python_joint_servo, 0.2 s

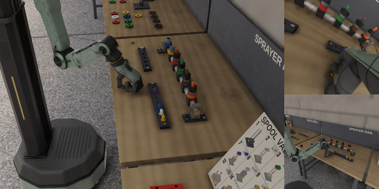R joints 38 5 119 12 -99 -22, 464 -230 805, -17 4 -98, 96 -20 -17, 11, tips 22 35 129, 23 77 131, 8 52 89, -13 48 80. Torso joints 580. Base. Camera 502 -1509 1685, 2 82 -58, 100 -3 -1
arm.servo_j([0.662, 0.095, 2.070, 0.210, -1.735, -0.379])
arm.gripper.move(0.011)
arm.move_thumb(0.022, 0.035, 0.129)
arm.move_index(0.023, 0.077, 0.131)
arm.move_middle(0.008, 0.052, 0.089)
arm.move_ring(-0.013, 0.048, 0.080)
torso.move(0.580)
base.move(0.000, 0.000, 0.000)

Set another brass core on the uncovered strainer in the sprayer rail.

arm.servo_j([0.663, 0.086, 2.057, 0.209, -1.711, -0.384])
arm.gripper.move(0.007)
arm.move_thumb(0.022, 0.037, 0.129)
arm.move_index(0.023, 0.072, 0.131)
arm.move_ring(-0.013, 0.048, 0.079)
